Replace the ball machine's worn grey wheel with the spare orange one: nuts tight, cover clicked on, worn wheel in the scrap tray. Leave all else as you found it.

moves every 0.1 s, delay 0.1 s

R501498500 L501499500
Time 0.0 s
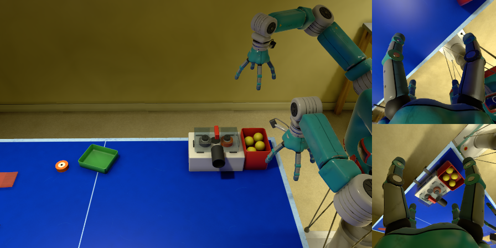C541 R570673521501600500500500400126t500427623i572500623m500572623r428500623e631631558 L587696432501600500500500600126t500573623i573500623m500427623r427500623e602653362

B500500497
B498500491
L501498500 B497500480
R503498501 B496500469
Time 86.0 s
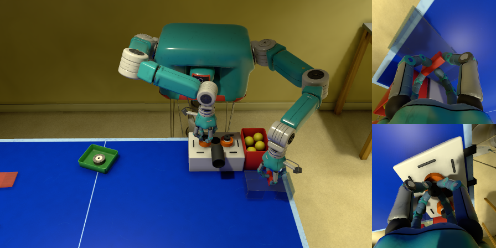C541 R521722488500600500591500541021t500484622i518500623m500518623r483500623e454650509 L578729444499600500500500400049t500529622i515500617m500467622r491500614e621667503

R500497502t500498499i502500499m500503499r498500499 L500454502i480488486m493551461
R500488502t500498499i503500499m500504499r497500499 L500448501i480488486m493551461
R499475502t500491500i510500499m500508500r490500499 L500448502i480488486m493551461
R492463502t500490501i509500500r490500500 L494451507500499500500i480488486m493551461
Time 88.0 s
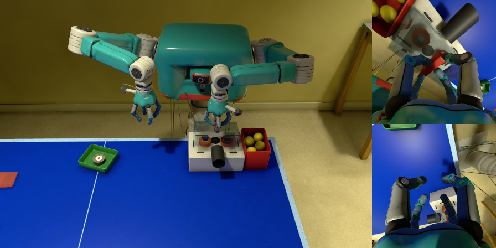C541 R464699493500600500592500539043t500472623i529500623m500528623r471500623e404640533 L531707487500600500503500400049t500529622i515500617m500467622r491500614e603652501

Li480488486m493551461
Li480488486m493551461
Li480488486m493551461
Li480488486m493551461
Li480488486m493551461
R500499501 Li480488486m493551461
Li480488486m493551461
Li480488486m493551461
R500499501 Li480488486m493551461
Li480488486m493551461
Li480488486m493551461
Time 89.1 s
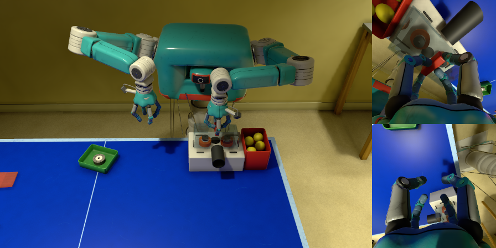C541 R464700493500600500592500539043t500472623i529500623m500528623r471500623e404640533 L531708487499600500503500400049t500529622i515500617m500467622r491500614e603652500

L499500502497500500500i480488486m493551461
L498502505492500501500i480488486m493551461
L498503507490500501500i480488486m493551461
L499504505i480488486m493551461
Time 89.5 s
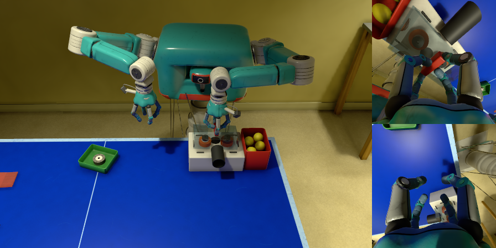C541 R464700493500600500592500539043t500472623i529500623m500528623r471500623e404640533 L530710488498600490503491400049t500529622i515500617m500467622r491500614e603651501

L500505502i480488486m493551461
L500505501i480488486m493551461
L500503501501500500500i480488487m493551461
L501501503502500500500i481488487m493551461
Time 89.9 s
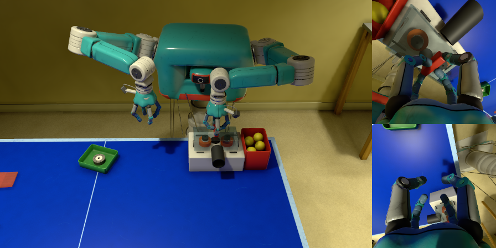C541 R464700493500600500592500539043t500472623i529500623m500528623r471500623e404640533 L530712489498599490503490401049t500529622i514500616m500467622r491500614e603652501

L502501503503500500500i481488488m493551461
L504502501504500500500i481488488m493551461
L505503499505500500500i481488488m493551461
L504504499505500499500i481488488m493551461
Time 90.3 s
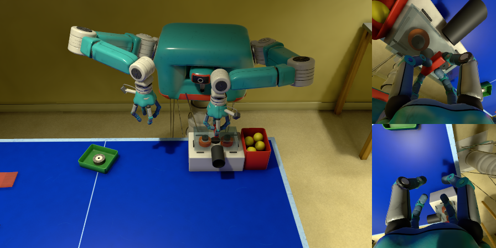C541 R464700493500600500592500539043t500472623i529500623m500528623r471500623e404640533 L531712488498600494503494400049t500529622i514500616m500467622r491500614e604653500

L501506499505500499500i481488488m493551462
L499508499i481488488m493551462
L499512500i480488487m492551462
L499517500t500464476i471500477m500549464r521500484
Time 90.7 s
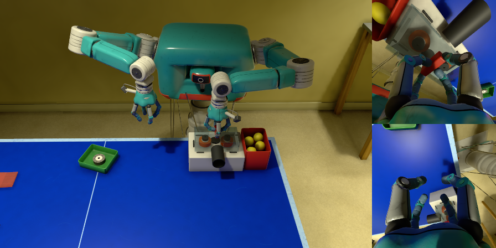C541 R464699493500600500592500539043t500472623i529500623m500528623r471500623e404640533 L531713488499600499502499400049t500529622i515500616m500467622r491500613e603655500

L499520500501499499500
L499520500
L498517500
L498511500
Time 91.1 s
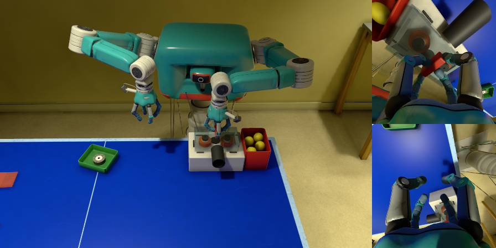C541 R465699493500600500592500539043t500472623i529500623m500528623r471500623e404640533 L531713488499600498503499400048t500529621i514500615m500467621r490500613e603655500

L498505500
L498501500
L498499500
L498499500
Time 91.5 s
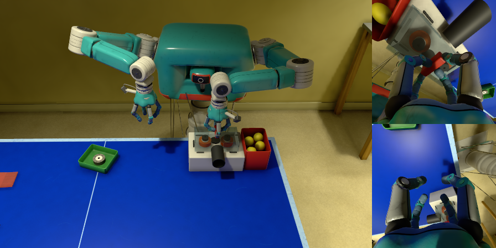C541 R464699493500600500592500539043t500472623i529500623m500528623r471500623e404640533 L532712488500600500503500400048t500529621i513500616m500467622r490500614e603655500

Li473500478r523500482
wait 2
L499491501
L498485501
L499487501
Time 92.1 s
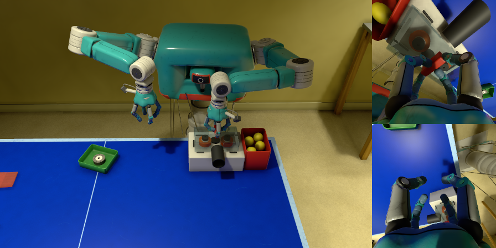C541 R464699492500600500592500539043t500472623i529500623m500528623r471500623e404640533 L531711487500600500503500400049t500528621i513500616m500467622r490500614e603653500

hold
hold
Lt500465478r524500480
hold
hold
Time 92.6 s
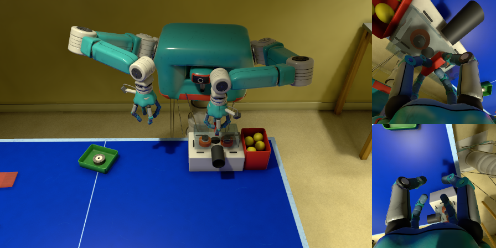C541 R464699493500600500592500539043t500472623i529500623m500528623r471500623e404640533 L531709487500600500503500400049t500529621i513500616m500467622r490500614e602653500

hold
L500499501
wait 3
L499501504494500501500
L498503506489500502500
L499504505492500501500
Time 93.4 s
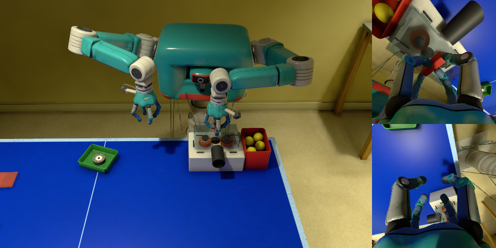C541 R464700492500600500592500539043t500472623i529500623m500528623r471500623e404640533 L531710488499600494503494400049t500529621i513500616m500467622r490500614e603652501

L500504502
L500505501
L500504501
L500502503502500500500
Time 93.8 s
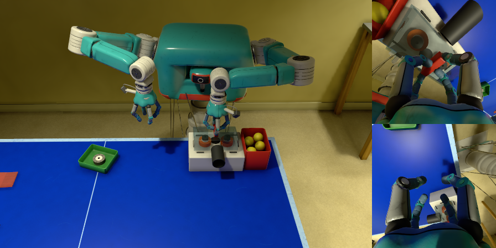C541 R464700493500600500592500539043t500472623i529500623m500528623r471500623e404640533 L530712488498599489503489401049t500529621i513500616m500467622r490500614e603652501

L501503504503500500500
L503503502504500500500
L505504500505500500500
L505505499505500499500
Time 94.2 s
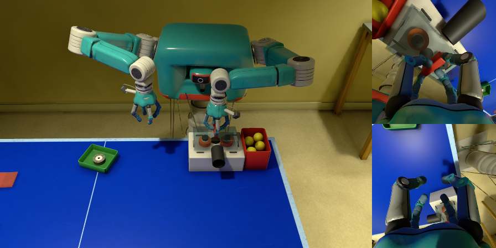C541 R464700493500600500592500539043t500472623i529500623m500528623r471500623e404640533 L531712489498600494503494400049t500529621i513500616m500467622r490500614e604654500

L503506499505500498500i474500479r524500479
L501509500504500498500
L500512500
L500517501i473500478r523500482
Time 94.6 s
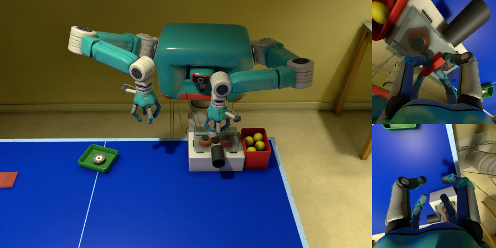C541 R464699493500600500592500539043t500472623i529500623m500528623r471500623e404640533 L531713488499600499503499400049t500529621i513500616m500467622r490500614e603655500

L500522501
L500523501
L500522501
L500516500i473500480m500549466r522500484
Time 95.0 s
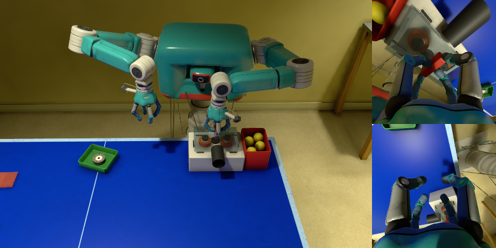C541 R464699493500600500592500539043t500472623i529500623m500528623r471500623e404640533 L531713487499600498503498400048t500528621i514500615m500467621r490500613e603655500

L500500498500500500500 B500500500
hold
L499501499i473500479m500549465r523500482
hold
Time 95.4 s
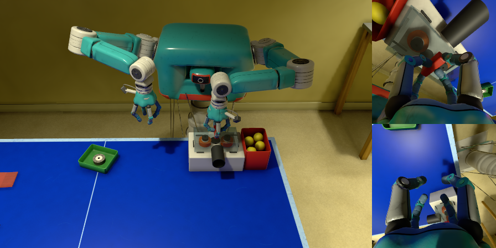C541 R464699493500600500592500539043t500472623i529500623m500528623r471500623e404640533 L531713487498600498503498400049t500528621i513500616m500467621r490500614e603655500

hold
L500507500
L500511501
R500500500 L500508501
L500504501
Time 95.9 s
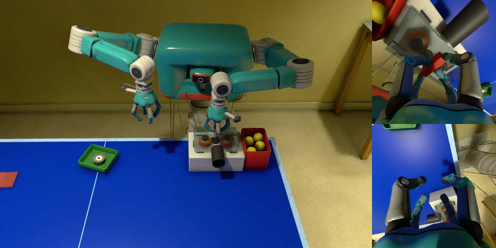C541 R464699493500600500592500539043t500472623i529500623m500528623r471500623e404640533 L531713487498600498503498400049t500528621i513500615m500467621r490500614e603655500

L500503501
hold
hold
L500495501
L500488501
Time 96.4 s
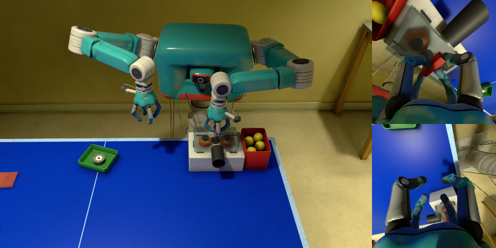C541 R464700493500600500592500539043t500472623i529500623m500528623r471500623e404640533 L531713487498600498503498400049t500528621i513500616m500467621r490500614e603655500

L500488500
hold
hold
hold
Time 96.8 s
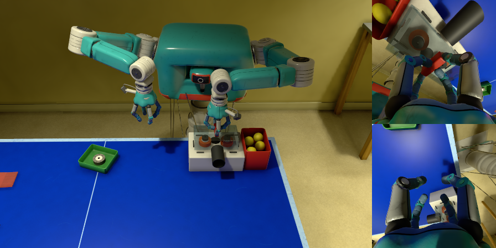C541 R464700493500600500592500539043t500472623i529500623m500528623r471500623e404640533 L531710487499600498503498400049t500528621i513500616m500467622r490500615e603653500

L499499504495500500500i473500478r523500480
L499500507491500500500
L499502506493500500500
L500504503
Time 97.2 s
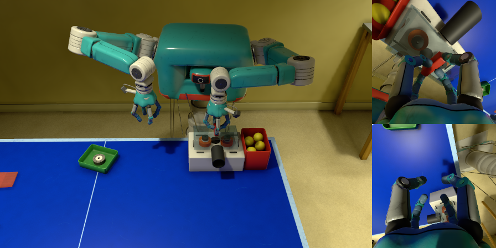C541 R464699493500600500592500539043t500472623i529500623m500528623r471500623e404640533 L531710489499599489503489401049t500528621i513500616m500467622r490500615e604652501

L500505501
L500503501
L500502502502500500500
L500503503504500500500
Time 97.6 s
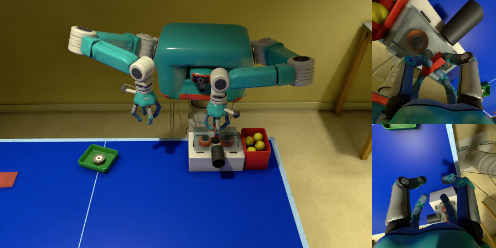C541 R464700493500600500592500539043t500472623i529500623m500528623r471500623e404640533 L531712489499599489503490401049t500529621i513500616m500467621r490500614e604653500

L503503502504500500500
L505503500504500500500
L504505499505500499500
L502506499505500498500
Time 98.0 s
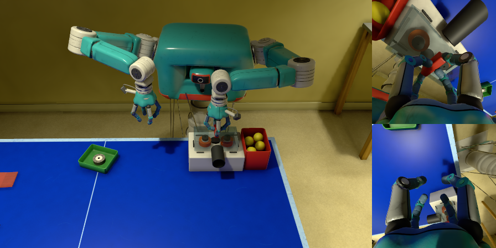C541 R464700493500600500592500539043t500472623i529500623m500528623r471500623e404640533 L531712488498600496503496400049t500529621i513500616m500467621r490500614e604654500

L500508500504500498500
L499512500
L499518500r523500482
L499524500
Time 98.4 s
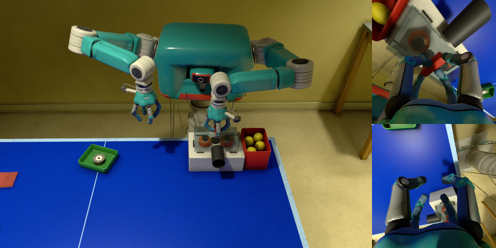C541 R465699493500600500592500539043t500472623i529500623m500528623r471500623e404640533 L531713488499600499503499400048t500528621i514500615m500467621r490500613e603655500

L499525500
L499523500
L499500498500500500500i473500480m500549466r522500484
hold
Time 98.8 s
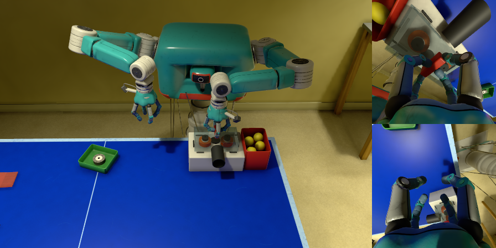C541 R464700493500600500592500539043t500472623i529500623m500528623r471500623e404640533 L531713487499600499502499400048t500528621i513500615m500467621r490500614e603655500

Li473500479m500549465r523500481
hold
hold
L500507500
L501511501
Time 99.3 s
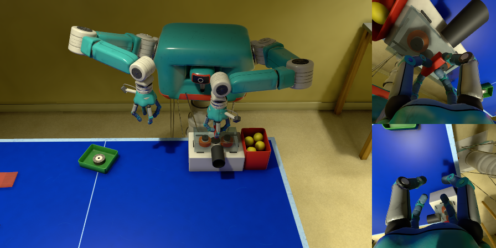C541 R464699493500600500592500539043t500472623i529500623m500528623r471500623e404640533 L531713487499600498503498400049t500528621i513500615m500466621r490500614e603655500

L501508501
L501504501
L501503501
hold
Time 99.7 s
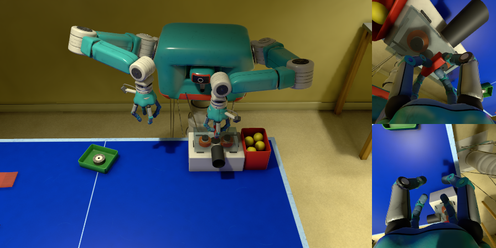C541 R464700493500600500592500539043t500472623i529500623m500528623r471500623e404640533 L531713487499600498503498400049t500528621i513500616m500466621r490500614e603655500

hold
L500495501
L501489501
L500488500
hold
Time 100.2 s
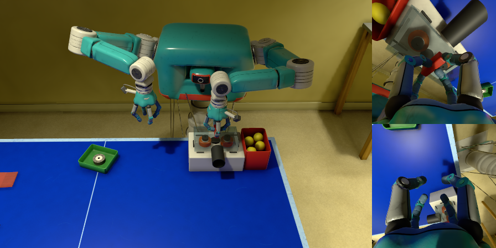C541 R464700492500600500592500539043t500472623i529500623m500528623r471500623e404640533 L531710487499600498503498400049t500528621i513500616m500466621r490500614e603654500

hold
hold
L499499505495500500500
L498500508491500500500
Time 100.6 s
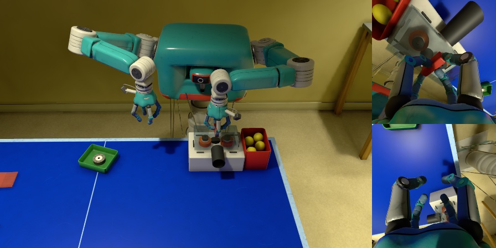C541 R464700492500600500592500539043t500472623i529500623m500528623r471500623e404640533 L531710487499600497503497400049t500528621i513500616m500466621r490500614e603653500

L499502505
L500504502498499500500
L500505501
L500503501
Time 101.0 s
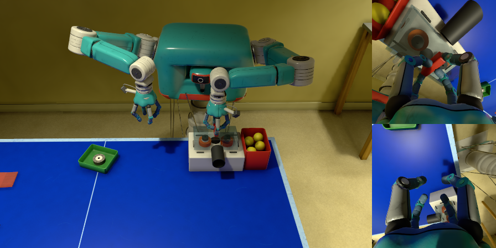C541 R464700492500600500592500539043t500472623i529500623m500528623r471500623e404640533 L531712489499599490503490401049t500528621i513500616m500466621r490500614e603653500

L500502503502500500500
L501503503504500500500
L503503501504501500500
L505504501504500500500
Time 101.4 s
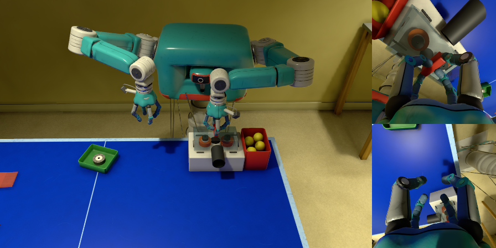C541 R464700492500600500592500539043t500472623i529500623m500528623r471500623e404640533 L531712489499600493503493400049t500529621i513500616m500467621r490500614e603654500

L504505500505500499500
L502506499506500498500
L501509500
L500512500
